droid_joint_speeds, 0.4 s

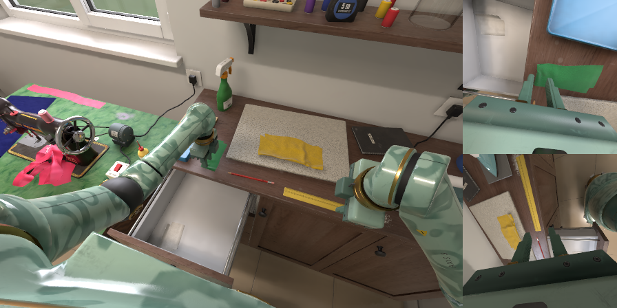R joints 34 25 -43 131 136 164 72, 386 -138 1028, 33 1 -94, -94 -3 -33, 35. L joints 32 15 -19 72 61 -118 -38, 498 262 846, 0 1 -100, 100 0 0, 25. Torso joints 424. Base. Head 20 52. Camera 110 26 1454, 58 21 -79, 34 -94 0

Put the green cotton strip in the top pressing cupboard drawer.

[0.00, 0.00, 0.00, 0.00, 0.00, 0.00, 0.00, 0.68, -0.01, 0.00, -0.03, -0.05, -0.05, 0.10, -0.05, 0.78, 0.000, 0.000, 0.000, 0.000, 0.00, 0.00]
